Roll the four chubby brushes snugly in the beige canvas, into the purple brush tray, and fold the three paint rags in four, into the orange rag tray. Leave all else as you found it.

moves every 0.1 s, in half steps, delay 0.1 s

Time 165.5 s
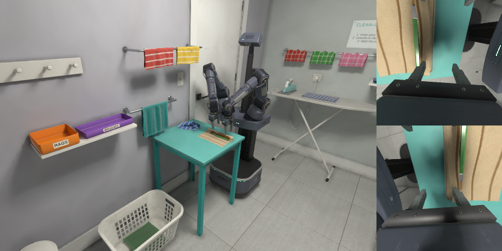C524 R564690669514598515431521430067e550574714 L589689646514598515568480570068e635574637

R529508534479500519500 L527508529479500519500
R528510532481500518500 L527510529481500518500
R524520525488500512500 L522520525489500510500
R516530518 L514530517
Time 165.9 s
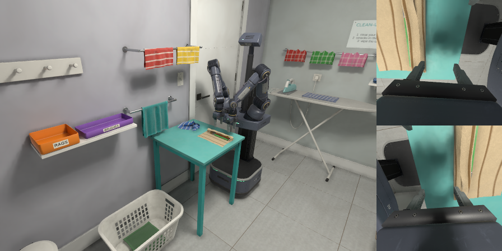C524 R570692676501600501430501429074e560568716 L594692652500600501570499572074e636568645

R507524509 L508522508
L503508503
hold
hold
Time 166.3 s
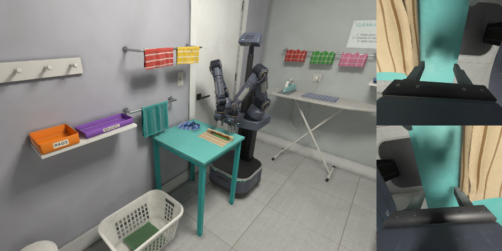C524 R572696677500600500430500429074e561569714 L595696653500600500570500572074e634569645

R494508493 L497510497
R488516486 L492518492
R485514485 L490514489
R486504487 L488504488
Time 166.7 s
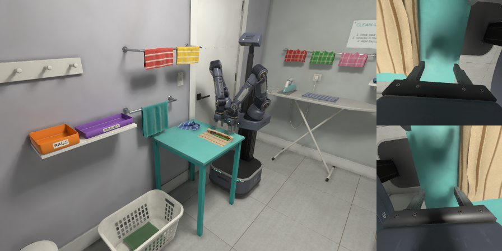C524 R570698676500600500430500429074e560571711 L594698652500600500570500572074e631571644

R488498488 L490498489
R488498488 L488496488
R488496486 L490494489
R490496489 L491492490
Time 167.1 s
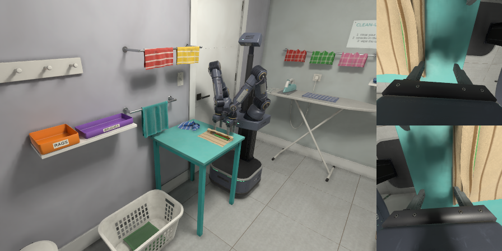C524 R568698673500600500430500429074e558572711 L592698650500600500570500572074e631572642

R488496488 L488494488
R487498486 L485496485
R487498484 L484500482
R487498486 L484500482
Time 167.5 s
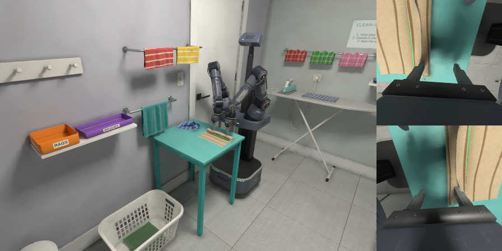C524 R565698670500600500430500429074e556573711 L589697647500600500570500572074e631573641

R487502486 L485502485
R487506486 L488504486
R492506492 L492504492
hold
